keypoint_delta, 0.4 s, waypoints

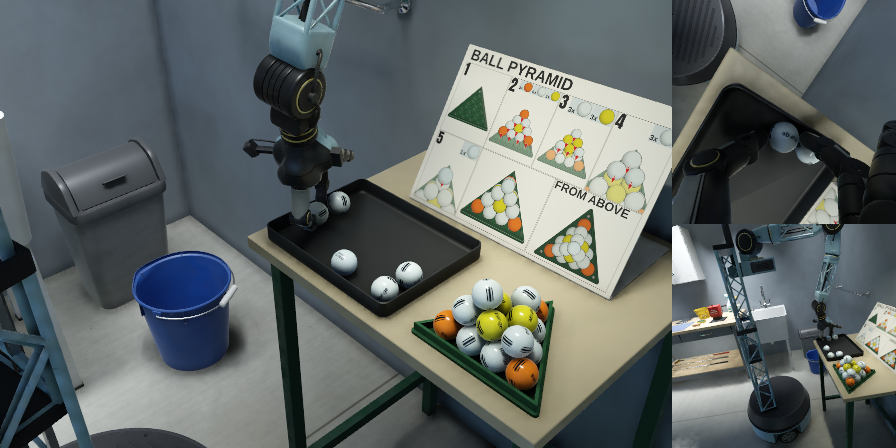R -58 694 1082, 8 96 28, 27 -29 92, 41, tips 0 -33 176, 30 124 158, 0 31 178, -30 125 157. Camera 736, -2 56 83, 100 3 0

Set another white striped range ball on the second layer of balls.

R500500500505495516495506483t500505499i500498502m500492498r500498502
